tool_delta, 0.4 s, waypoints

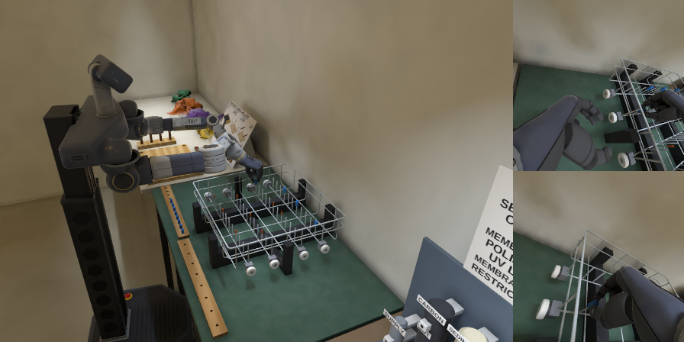R 0 836 1456, 9 100 0, 99 -9 5, 0, tips 16 36 124, 17 58 126, 7 45 63, -10 43 56, -22 42 51. L -107 815 1620, 4 47 -88, -86 -43 -27, 46, tips 14 -16 124, 23 -77 125, 6 -78 125, -10 -40 66, -22 -39 59. Base. Camera 986, 0 48 88, 100 0 0

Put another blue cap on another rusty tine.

R500500498500500500503t500497500i500502500m500500500r500499501l500500500 L500500500500500500499t500500500i500500500m500500500r500500500l500500500 B500500500
